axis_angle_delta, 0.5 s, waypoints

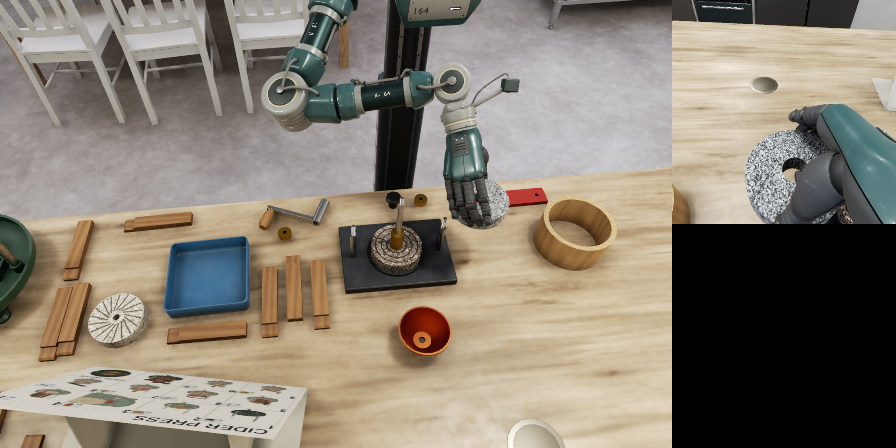R 535 52 195, 23 47 -85, 93 -37 4, 96, tips -2 -5 122, 23 119 118, 3 112 124, -14 111 120, -33 115 95. Base. Camera 1123 -265 903, -61 2 -79, 7 100 -3

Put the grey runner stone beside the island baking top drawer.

position: 0.1 5.8 -10.3; rotation: 0.09 -0.07 -0.99 7.7; gripper: 9.0; thumb: 0.2 3.6 0.2; index: 0.0 0.2 0.0; middle: 0.1 -2.1 0.2; ring: 0.1 -1.6 0.4; little: 0.0 0.0 0.0
